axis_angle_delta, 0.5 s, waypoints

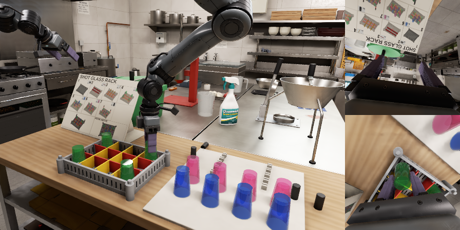R 282 -188 937, 1 -1 -100, -76 -64 0, 42. L 423 309 1216, 77 0 -64, 0 100 0, 94. Base. Camera -406 -550 1307, 88 36 -31, 38 -92 3

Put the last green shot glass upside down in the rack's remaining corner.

right position: 0.0 0.0 -1.4; rotation: 0.80 -0.59 0.07 0.3; gripper: 5.8
left position: 0.0 0.0 0.0
base: 0.0 0.0 0.0
